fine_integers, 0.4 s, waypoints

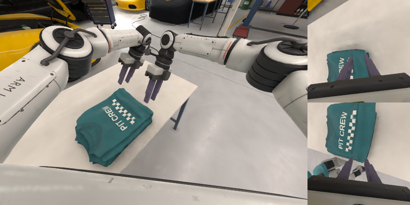R 475 59 174, -34 28 -90, 72 -53 -44, 43. L 596 228 173, -14 48 -87, 78 -49 -39, 42. Base. Head 6 52. Camera 145 7 564, 62 6 -78, 10 -100 0
47479,5926,17382,-24207,-12186,2512,4254,59560,22773,17342,-23408,-11838,-1370,4196,0,0,0,992,9008

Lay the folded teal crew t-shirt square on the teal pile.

47090,4649,18634,-24189,-12185,2538,5854,58965,22063,18764,-23413,-11828,-1322,5896,0,-1,-4,1059,8976
